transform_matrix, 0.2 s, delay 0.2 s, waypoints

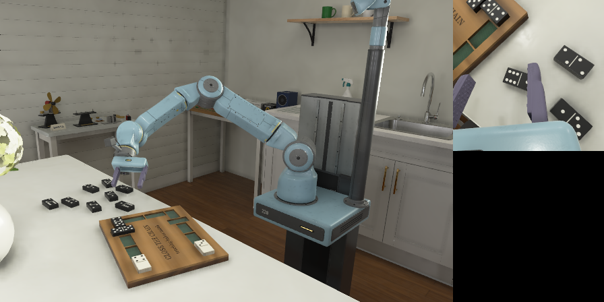R 674 -244 79, 63 52 -57, 63 -77 0, 69. Base. Camera 1201 719 488, -69 -67 -27, -70 72 3
matrix: 0.444 0.632 0.635 0.674 0.360 -0.775 0.520 -0.244 0.820 -0.002 -0.572 0.079; gripper: 0.069
base: 0.000 0.000 0.000

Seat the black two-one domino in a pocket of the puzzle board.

matrix: 0.533 0.395 0.748 0.620 0.231 -0.919 0.321 -0.325 0.814 0.002 -0.581 0.071; gripper: 0.068
